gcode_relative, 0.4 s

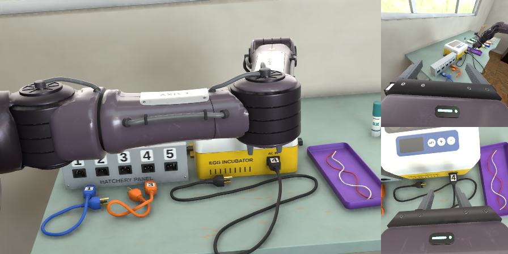R 386 -667 111, 43 -9 -90, -21 -98 0, 54. L 403 -60 344, 45 -85 -27, -88 -47 1, 110. Camera -641 -266 686, 88 -20 -42, -25 -97 -6

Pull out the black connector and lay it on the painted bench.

T1 G91 G1 X-5.6 Y-23.9 Z1.0 A-0.1 B-0.3 C0.0 S53.9
T2 G91 G1 X0.3 Y0.0 Z-0.1
